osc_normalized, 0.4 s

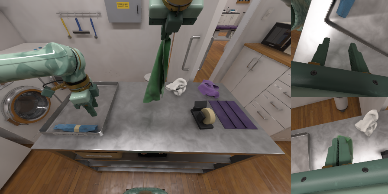R 529 -63 396, 70 0 -71, 0 -100 0, 2. L 416 216 152, -1 0 -100, 97 26 -1, 40. Base. Head 0 45. Camera 163 0 477, 71 0 -71, 0 -100 0

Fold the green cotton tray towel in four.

[0.000, 0.000, 0.000, 0.000, 0.000, 0.000, 1.00, 0.000, 0.000, 0.000, 0.000, 0.000, 0.000, 0.28, 0.000, 0.000, 0.000, 0.000, 0.000]
